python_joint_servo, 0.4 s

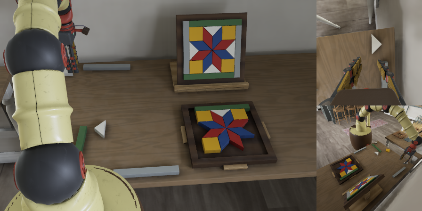R joints -7 49 21 54 0 56 -77, 787 99 74, -1 -1 -100, 100 -9 -1, 53. Torso joints 237. Base. Camera -317 -177 870, 72 -6 -70, -8 -100 0
arm.servo_j([-0.130, 0.856, 0.361, 0.945, -0.004, 0.984, -1.353])
arm.gripper.move(0.053)
torso.move(0.237)
base.move(0.000, 0.000, 0.000)

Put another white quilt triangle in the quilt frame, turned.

arm.servo_j([-0.188, 0.998, 0.278, 0.791, 0.002, 1.072, -1.288])
